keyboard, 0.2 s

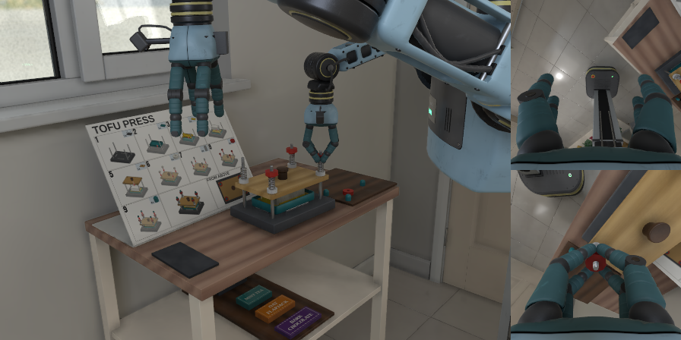R 155 342 1166, 0 100 0, -99 0 15, 0, tips 19 -7 132, 19 8 132, -19 11 133, -19 -10 133. L -89 142 705, 0 100 0, 10 0 99, 112, tips 19 66 131, 19 -66 131, -19 -66 131, -19 66 131. Base. Camera 489, -1 31 95, 100 3 0

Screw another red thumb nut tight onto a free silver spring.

R> e22 thumb 0 1 -1 index 0 -1 -2 middle 0 -3 -1 ring 0 3 -2
